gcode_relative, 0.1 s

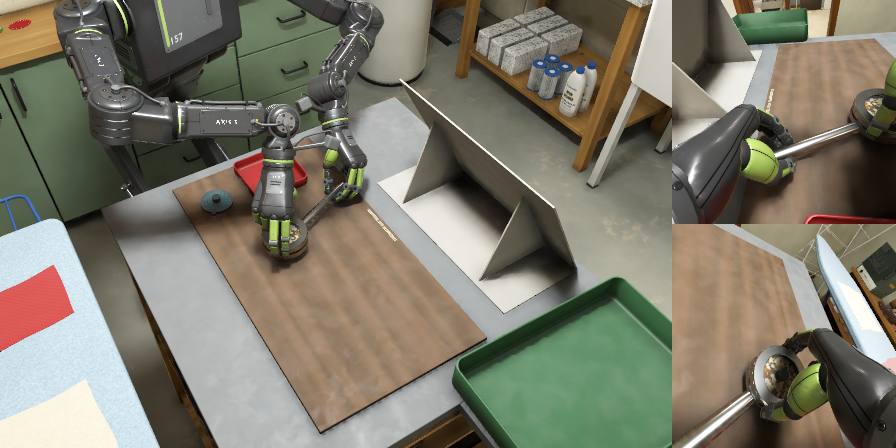R 573 -174 50, 0 -1 -100, 61 -79 1, 84, tips 16 -2 124, 24 97 126, 6 97 125, -10 40 61, -21 39 55. L 551 -8 30, 5 -50 -86, -99 -11 0, 16, tips 15 -32 124, 23 -62 124, 5 -64 125, -10 -43 56, -22 -42 51. Base. Camera 1242 -719 1001, -47 49 -73, 72 69 0

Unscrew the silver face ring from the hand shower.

T1 G91 G1 X0.0 Y0.0 Z0.0 A0.1 B0.2 C11.5 S69.6
T1 M100 (thumb) 0.1 -1.4 0.4
T2 G91 G1 X-0.2 Y-0.5 Z0.1 A0.0 B0.0 C0.0 S0.9
